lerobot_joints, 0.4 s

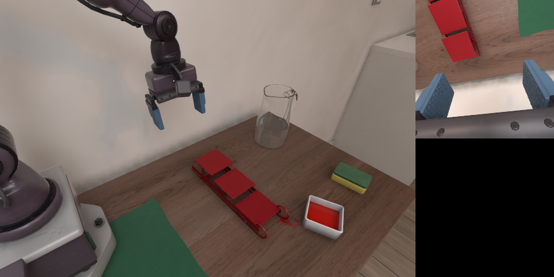R joints -3 8 -1 119 -9 50 -78, 336 -11 1051, 7 -12 -99, -99 8 -8, 94. Camera 122 -410 1320, 47 64 -61, 80 -59 0
{"j1.pos": -2.7, "j2.pos": 7.6, "j3.pos": -1.0, "j4.pos": 119.2, "j5.pos": -8.8, "j6.pos": 49.7, "j7.pos": -77.7, "grip.pos": 100}

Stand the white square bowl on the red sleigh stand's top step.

{"j1.pos": 3.7, "j2.pos": 20.8, "j3.pos": -4.0, "j4.pos": 109.6, "j5.pos": -13.3, "j6.pos": 44.0, "j7.pos": -90.3, "grip.pos": 100}
